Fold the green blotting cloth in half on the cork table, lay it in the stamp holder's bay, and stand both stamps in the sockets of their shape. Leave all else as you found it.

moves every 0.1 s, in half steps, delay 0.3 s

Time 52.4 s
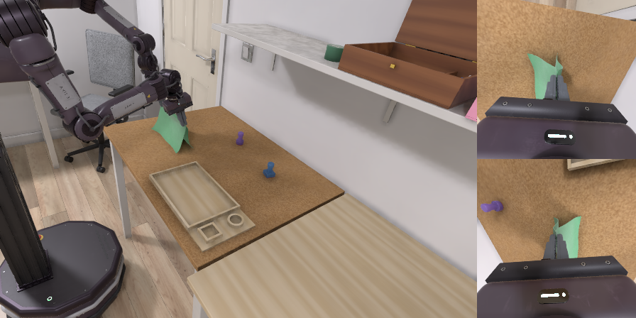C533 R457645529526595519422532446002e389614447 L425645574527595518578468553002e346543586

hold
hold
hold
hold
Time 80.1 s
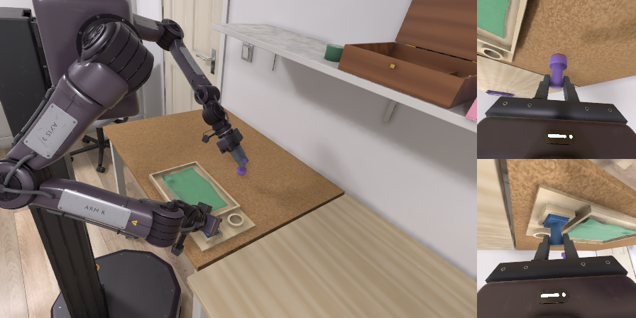C533 R494667406532569565410501544026e400599357 L520655470560575471541502591026e437562539

hold
R497500500
hold
hold
R496500501500500500520
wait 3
R498500501
hold
hold
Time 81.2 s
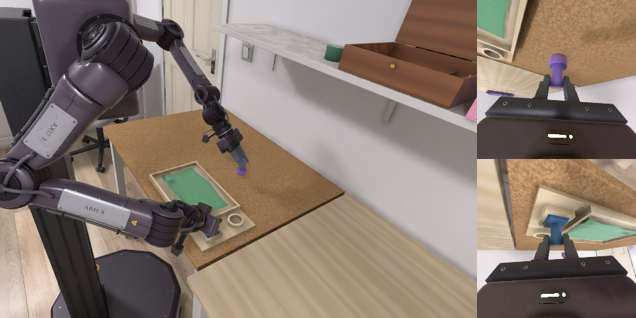C533 R494667406532569564410501544034e400599357 L520655470560575471541502591026e437562539

hold
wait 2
R494488492 L496500493
R490476482 L496500483
R486464470 L496498467
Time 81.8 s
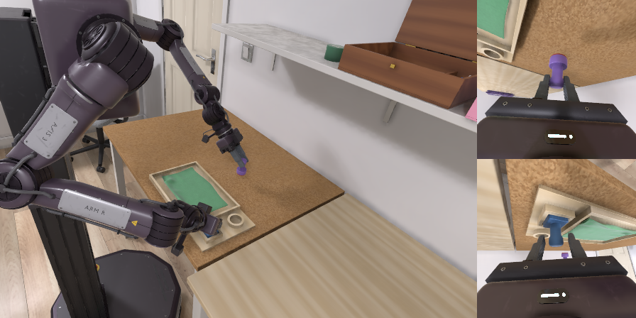C533 R494667406532569564410501544046e400599357 L520655470560575471541502591026e437562539

R485458460500500500503 L493498451500502500500
R493464451 L491498430e530512467
R503472448502500499507 L491498414500502500500e536512459
R510478447 L491500403500502500500e539520449
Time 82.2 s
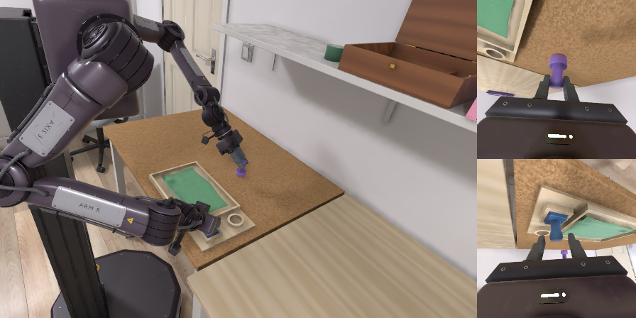C533 R492662401532570564410501544046e397595354 L520655465560575471541502591026e439564537

R513482444500500500507 L489500397500502500500e538524442
R512482443 L488498395500502500500e535526436
R511482444500500500503 L489496397500502500500e533526433
R512482448 L487500404500502500500e529524432
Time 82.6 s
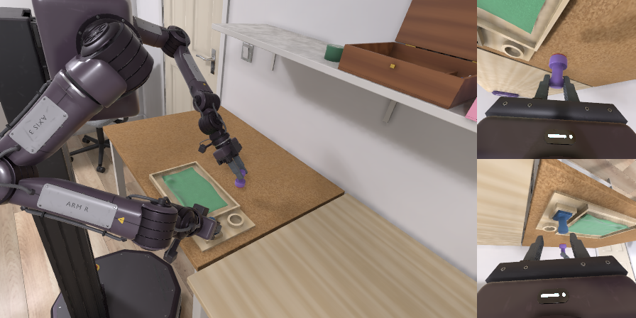C533 R493656389533569564410501544056e399592347 L518655445559575470543502590026e447568526

R511484454 L489504415
R506488469 L492514441499502498500
R501494483 L494526468
R500496494 L495530488
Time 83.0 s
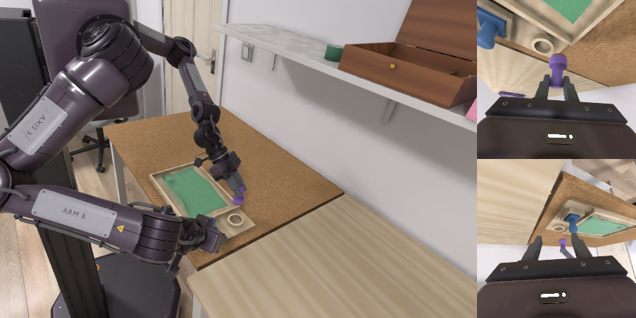C533 R496652377533569564410501544059e402590341 L516655423559575469544502590026e453573511

L496526498
L498514501
hold
hold
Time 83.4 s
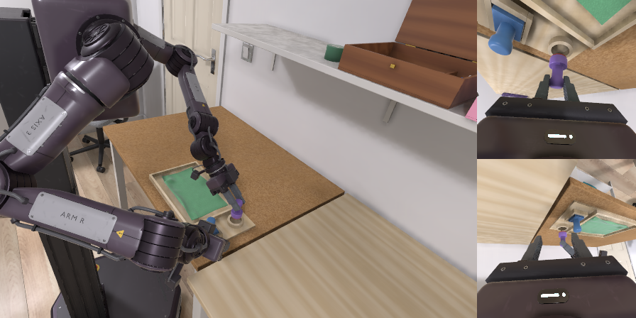C533 R497651373533569564410501544059e403589340 L516661416559574469544502590026e453577506

hold
hold
hold
R497498503 L497498503
hold
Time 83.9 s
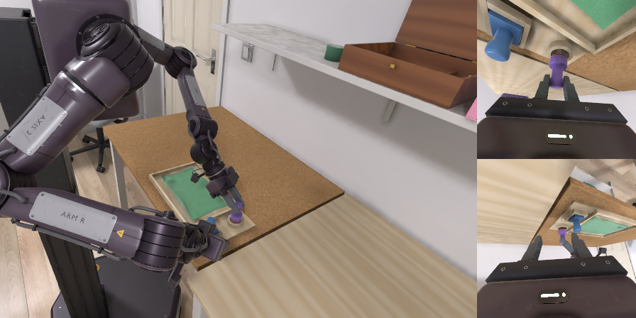C533 R497651374533569564410501544059e403589340 L516663417559574469544502590026e453577506

R496498501
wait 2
L498502501501500502500
L500506503503500503500
R498498501 L498508501
L498512501501500502500e504500489
L498514501
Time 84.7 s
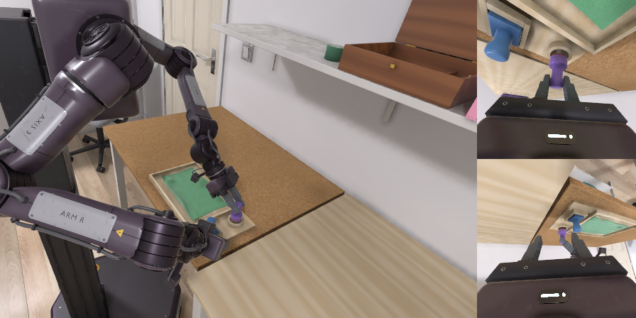C533 R497651374533569564410501544059e403589340 L516663417558575469544502590026e453578506

L498512501
L497510500
L497508500
L497506500
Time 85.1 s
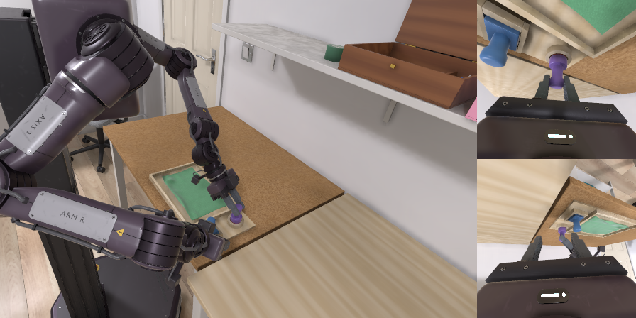C533 R497651374533569564410501544059e403589340 L516666417557576470544502590026e454578504

hold
hold
hold
hold
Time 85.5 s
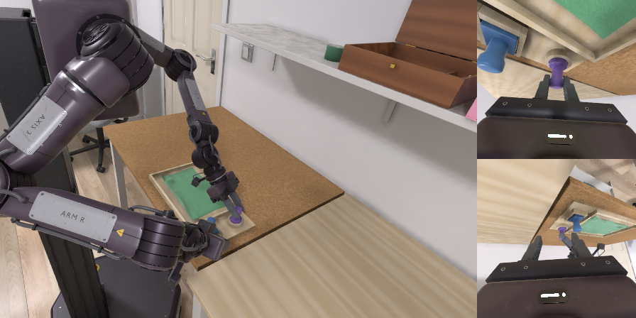C533 R497651374533569564410501544059e403589340 L516668417558576470544502590026e453579503

L497500503500500500520
hold
hold
hold
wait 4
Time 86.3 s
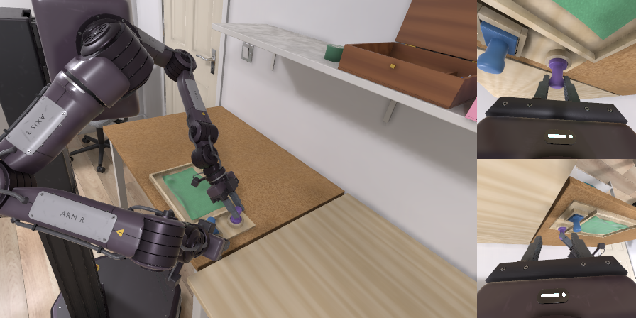C533 R497651374533569564410501544059e403589340 L516668417558576470544502590042e453579504

hold
L491488502
L485476507
L476462512
L469452516500500500509e498476535
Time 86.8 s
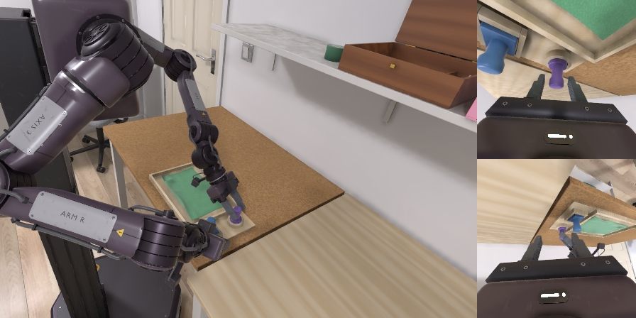C533 R497651374533569564410501544059e403589340 L515667417558576470544502590046e453579504

L466440518e498472538
L466434518500500500520e495472541
L464432517e492476538
L467436517500500500524e491480533
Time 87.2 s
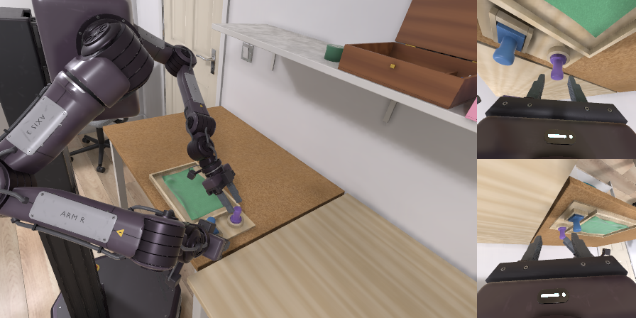C533 R497651374533569564410501544059e403589340 L510659420557576470544502590046e452574512

L475452513e494484524
L484470509e495492512
L493484504
hold
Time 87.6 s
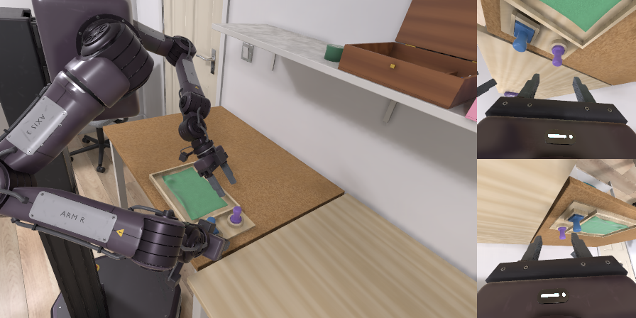C533 R497651374533569564410501544059e403589340 L503645423558576470545502590070e451569520

hold
hold
hold
L496500501
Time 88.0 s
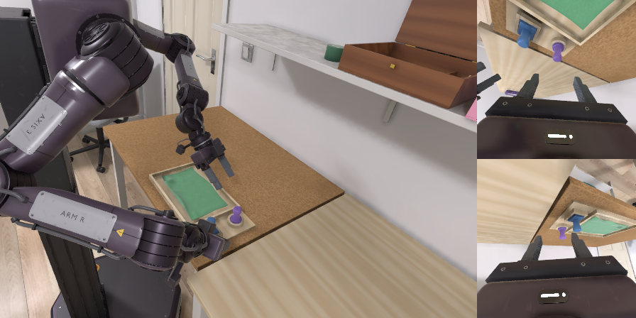C533 R497651374533569564410501544059e403589340 L502642424557576470544502590070e450569520

hold
L497500500
hold
hold
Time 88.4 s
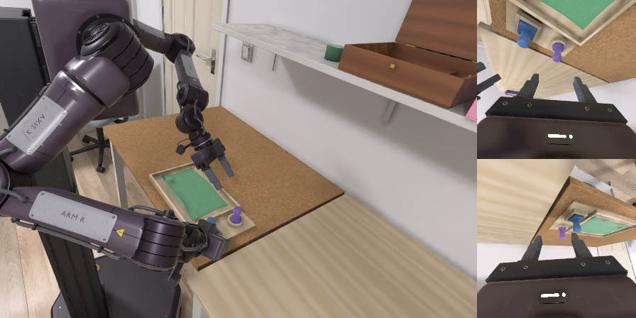C533 R497651374533569564410501544059e403589340 L502642424557576470544502590070e450569520

hold
hold
hold
hold
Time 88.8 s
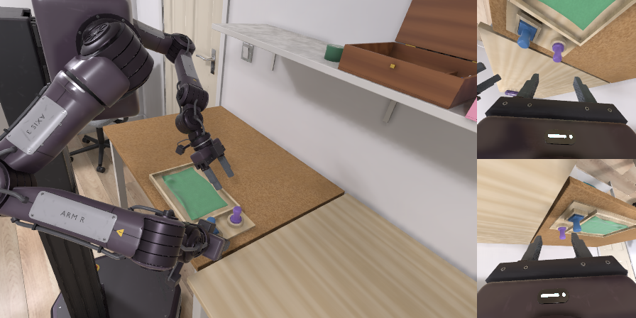C533 R497651374533569564410501544059e403589340 L502643424557576470544502590070e450569520

done
